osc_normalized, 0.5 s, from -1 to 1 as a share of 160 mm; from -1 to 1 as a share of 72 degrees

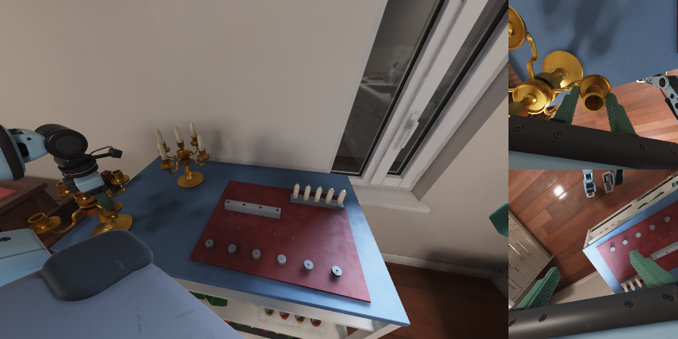R 335 -147 480, 0 0 -100, 0 100 0, 110. L 250 616 197, 0 4 -100, -22 -97 -4, 42. Base. Head 30 36. Camera 166 44 586, 70 40 -59, 50 -87 0

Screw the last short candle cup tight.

[0.000, 0.000, 0.000, 0.000, 0.000, 0.000, -1.00, 0.003, -0.004, 0.000, 0.004, 0.002, 0.001, 1.00, 0.000, 0.000, 0.000, 0.000, 0.000]
